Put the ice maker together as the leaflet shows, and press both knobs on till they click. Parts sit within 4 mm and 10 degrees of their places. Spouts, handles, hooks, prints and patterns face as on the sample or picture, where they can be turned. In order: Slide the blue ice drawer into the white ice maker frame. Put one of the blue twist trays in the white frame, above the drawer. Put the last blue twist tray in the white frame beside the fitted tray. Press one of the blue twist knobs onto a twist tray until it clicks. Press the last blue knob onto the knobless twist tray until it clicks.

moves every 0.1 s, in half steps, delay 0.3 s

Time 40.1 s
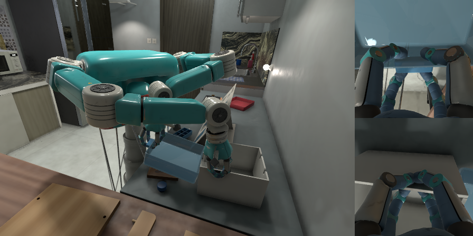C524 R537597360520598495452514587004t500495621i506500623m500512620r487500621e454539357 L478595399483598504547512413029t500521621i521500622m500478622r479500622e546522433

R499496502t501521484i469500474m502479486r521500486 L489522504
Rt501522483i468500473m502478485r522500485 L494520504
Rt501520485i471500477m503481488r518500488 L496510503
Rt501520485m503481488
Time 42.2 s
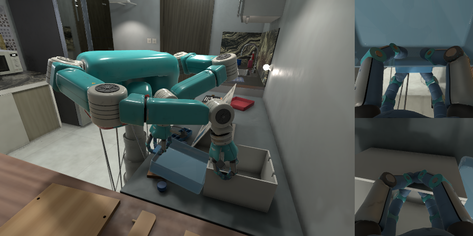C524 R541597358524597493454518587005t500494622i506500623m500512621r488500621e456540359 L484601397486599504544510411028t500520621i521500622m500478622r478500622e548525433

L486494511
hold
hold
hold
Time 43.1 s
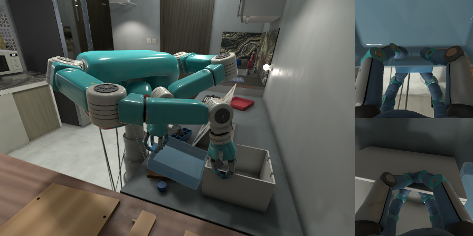C524 R540597359523597494453517587005t500494622i506500623m500513621r489500620e456540358 L481601400486599504544510411029t500521622i521500622m500479621r479500621e547524433

L520498496497500496500
L518498495
L515500496499500497500
hold
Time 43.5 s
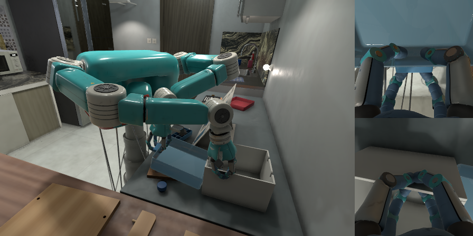C524 R540597359523597494453517587005t500494622i506500623m500513621r489500620e455540358 L485602401487599503544509410029t500521622i521500622m500479621r479500621e549524434

hold
L499496502
Lt500476485i466501475m501534477r533501478
L502496501
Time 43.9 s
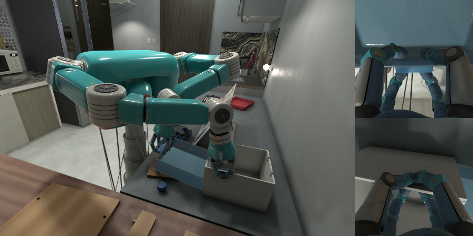C524 R540597359523597494453517587005t500494622i506500623m500513621r489500620e455540358 L488602400488599503544508410029t500521622i521500622m500479621r479500621e551524435

L511500496500500496500
L519504493499502493500
L523506493497502492500
L528510493497500492500
L528512491496500489500
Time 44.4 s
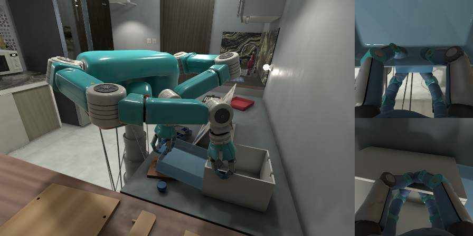C524 R540597359523597494453517587005t500494622i506500623m500513621r489500620e455540358 L490603399490599503544507410029t500521622i521500622m500479621r479500621e551524435

L531512490497500488500
L544516486497500488500
L558516481496500489500m500535476r534500476
L553508481495500491500
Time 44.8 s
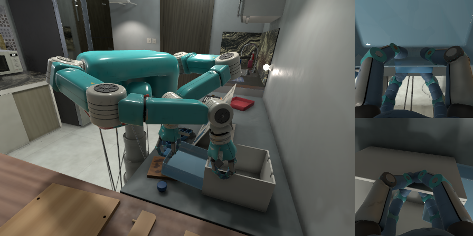C524 R540597359523597493453517587005t500494622i506500623m500513621r489500620e456540358 L495605397495600501543503410029t500521621i520500622m500478621r479500621e552524436

L553506481496498489500
L555504482e513496510
L552504483499500493500
L544504487
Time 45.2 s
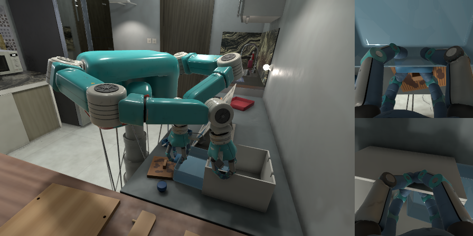C524 R540597359523597494453517587005t500494622i506500623m500513621r489500620e456540358 L507609393501600499543498410029t500521621i521500622m500479621r479500621e554525438

Rm500470475r527500477 L531502490498500495500
L518498495
hold
hold
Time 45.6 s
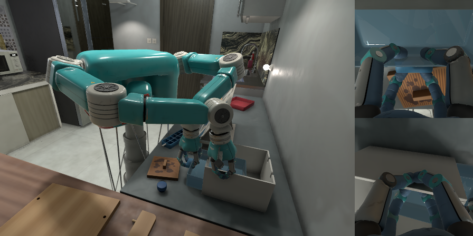C524 R540597359523597494453517587005t500494622i506500623m500513621r489500620e456539359 L518611390505600498544496410029t500521621i521500622m500479621r479500621e557525440

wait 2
L497498501500500500500t500482490i473500483m500528484r527500484
Lt500493497i490500496m500511496r510500496
Lt500501500i501500500m500499500r499500500
Lt500502500i502500500m500498500r498500500
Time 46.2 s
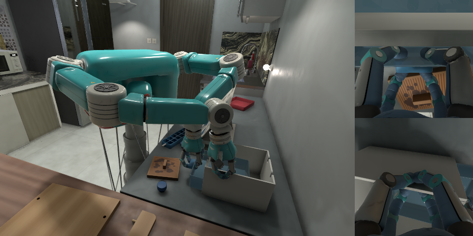C524 R540597359523597494453516587005t500494622i506500623m500513621r489500620e456539359 L519611389506600498544495410029t500521621i521500622m500479621r479500621e557525440

Lt500503500i503500500m500498500r498500500
Lt500503500i503500500m500497500r497500500
L499496502
Lt500502499i502500499r498500500
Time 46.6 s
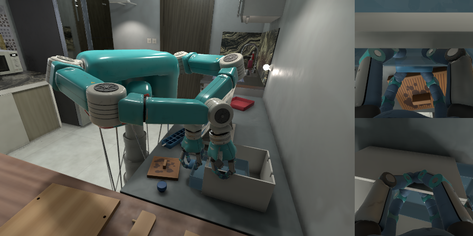C524 R540597359523597494453517587005t500494622i506500623m500513621r489500620e455539358 L519611389505600498544496410034t500524622i523500623m500476622r476500622e557526440

Lt500500499
Lt500501500i502500500m500499500r499500500
L499494502t500502501i503500501m500498501r498500501
L499476502m500497501r497500501
L496460505498500499500t500502501
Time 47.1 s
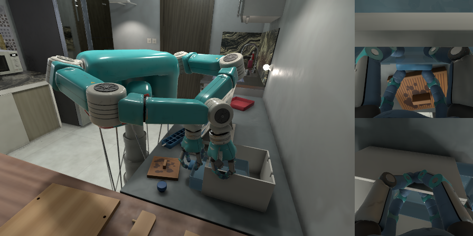C524 R540597359523597494453517587005t500494622i506500623m500513621r489500620e455539358 L519611389506600498544495410040t500527621i526500622m500474622r474500622e557526440

L477460511497500492500
L461472517496500485500i501500500
L450492521495500482500
L452512522495500482500
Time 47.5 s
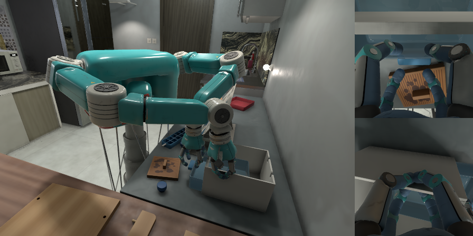C524 R540597359523597494453517587005t500494622i506500623m500513621r489500620e455539358 L519607389506600497544495410044t500528622i529500623m500471623r472500623e558523441

L469534514497500488500t500501500
L491546505
L512536497
L528520491
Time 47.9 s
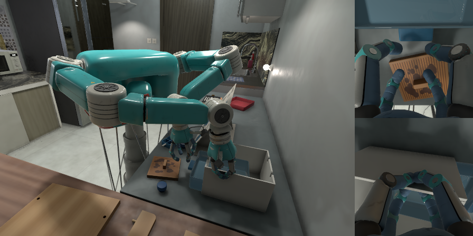C524 R540597359523597494453517587005t500494622i506500623m500513621r489500620e456539359 L510605393518598494543487411045t500529623i529500623m500471623r471500623e550519435

L538506489
L542500487
L540498486
L536496488
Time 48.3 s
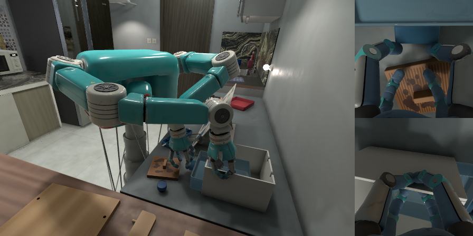C524 R540597359523597494453517587005t500494622i506500623m500513621r489500620e455539358 L511613392520598494542486411046t500530623i529500623m500471623r471500623e549524434

L528496491i501500500e511494510
L519498493e506498505
L510496498e502500501
L507496499498500499500t500501501i501500501
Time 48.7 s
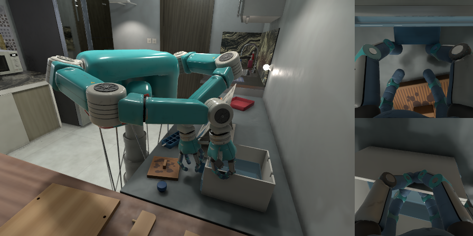C524 R540597359523597494453517587005t500494622i506500623m500513621r489500620e455539358 L520613389520598494542486411046t500530623i529500623m500471623r471500623e553524437

L504498500
Lt500502501i502500501
Rt500520486i470500476m501476483r521501485
Rt500507496i488500493m500491495r508500496 Lt500503501
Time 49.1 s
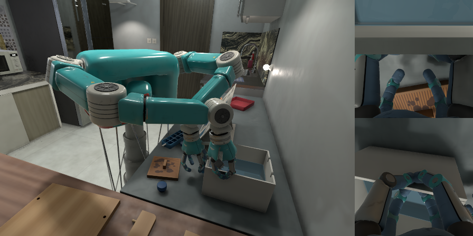C524 R540597359523597494453517587005t500494622i506500623m500513621r489500620e456539359 L523613388520598493542485410044t500528622i529500623m500471623r471500623e554524437

Rt500499500i501500500m500501500r499500500
Rt500498500i502500500m500502500r498500500
Rt500497499i503500499m500503500r497500499
Rt500497499i503500499m500504500r496500499 Li501500500
Rt500489500i514500499m500511501r490500501 Lt500503500
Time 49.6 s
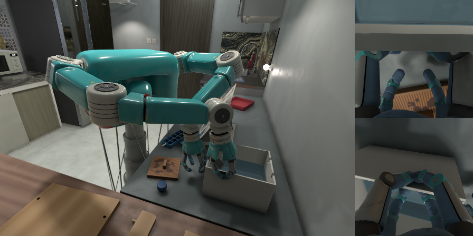C524 R540597359523597493453517587008t500492623i507500624m500513621r487500621e456539359 L523613388520598493542485411045t500529623i530500624m500471623r471500623e554524438

Rt500487500i515500499m500512502r492500502
Rt500488500i512500500m500507502r495500502
Rt500497501i504500501m500500502r500500502
Rm500496501
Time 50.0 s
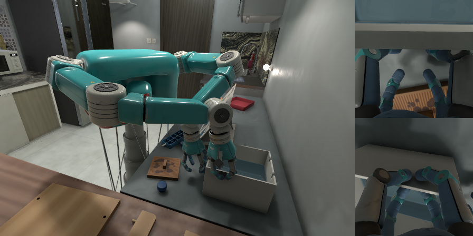C524 R540597360523597494453517587022t500484622i515500622m500520621r481500621e455539358 L523613388520598493542485411046t500530623i531500623m500471623r471500623e554524438

Ri498500501 Li500500499
hold
Rt500501500i499500500 Lt500501501i499500500
R497494501 L496494503
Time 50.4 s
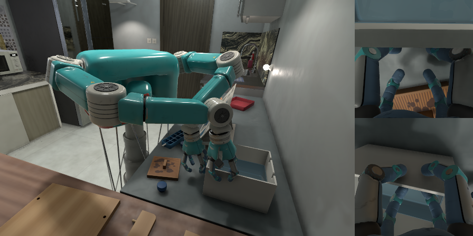C524 R540597359523597493453517587031t500478623i522500623m500523624r479500623e455539358 L523613388520598493542485411046t500531623i531500623m500471623r471500623e554524438

R494476504 L487484505
R487456505 L475474510t500499500
R471448511501500503500 L465466517501500503500t500498499
R453448520501500507500 L461460526502500505500
R431458529503500512500 L460458539505500513500
